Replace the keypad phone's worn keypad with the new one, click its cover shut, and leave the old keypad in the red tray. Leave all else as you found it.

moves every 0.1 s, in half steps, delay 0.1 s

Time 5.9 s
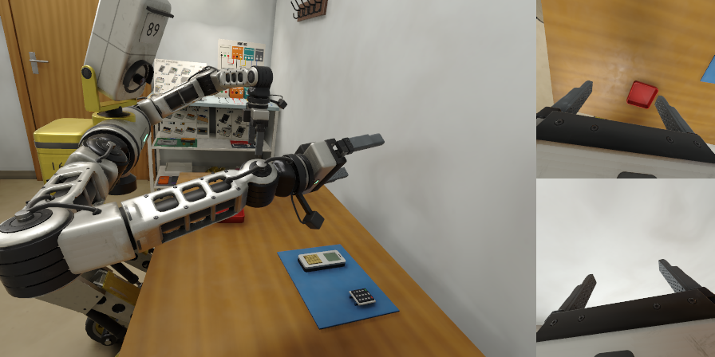C523 R549541386585485551479579557110e439560321 L496571478500600500524500403110e450528532

R486530634456442465500
R474552634450442469500e571500535
R465574622444444472500e567488539 Le500496500
R458586606439444475500e563482540
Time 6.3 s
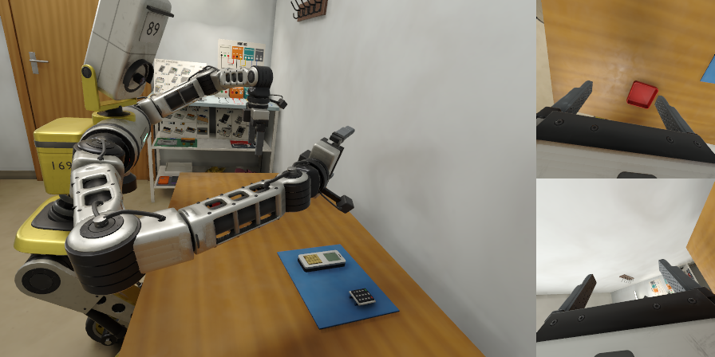C523 R545550415550492586486598517110e455564329 L496571477500600500524500403110e450528532

R457598585435446480500e559478544 Le499500498
R463604559433450484500e552468546
R469602530430456488500e548462546
R476596503428462489500e539464542
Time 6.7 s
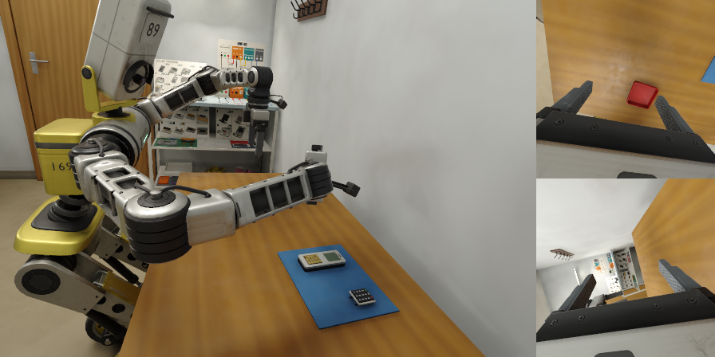C523 R537572432514534593504594465110e468559338 L496571478500600500524500403110e450528532

R488586479429466490500e532460542
R496574458431472494500e526456540
R503554445434478495500e521454539
R508536435436484494500
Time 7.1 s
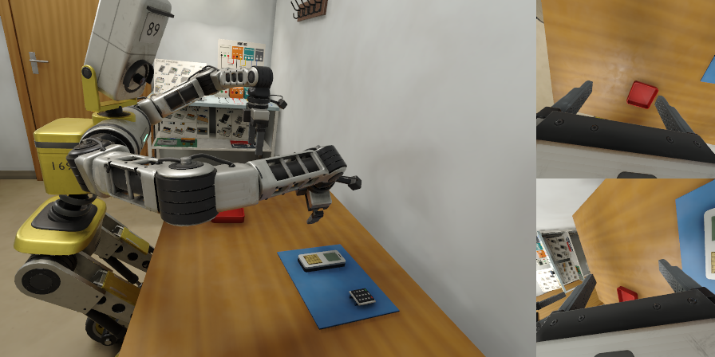C523 R534590425498577564523563426110e476550347 L496571478500600500524500403110e450527532

R512520430441490495500
R513508432447494496500
R514498436452496498500
R513490444460498498500
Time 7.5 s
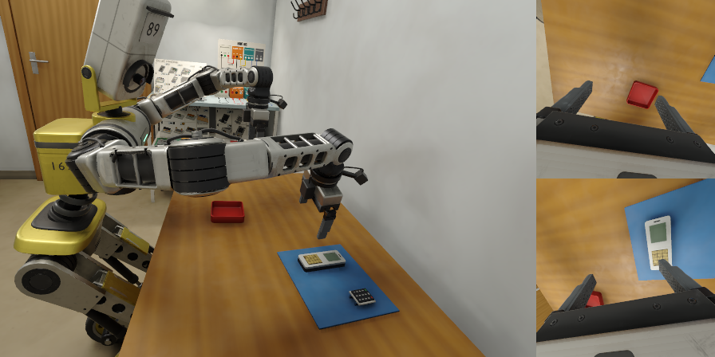C523 R537593410498597525531525408110e479542355 L496571477500600500524500403110e450527532

R509488453467500496500
R507488464475500496500e498478513
R505490474483500498500e500482512
R504494486491502501500
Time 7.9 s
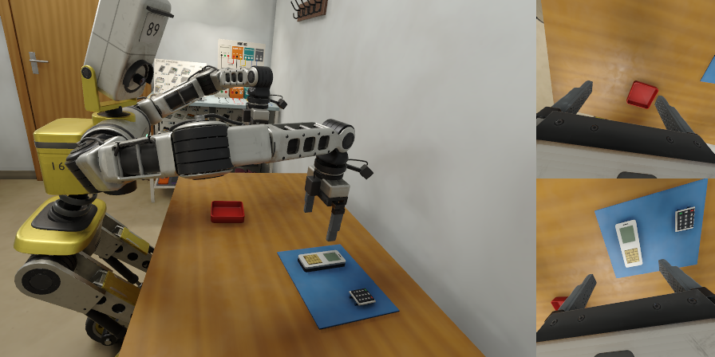C523 R539591400500600502531502405110e479537359 L496571478500600500524500403110e450527532

R501498495
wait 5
R498500501
hold
hold
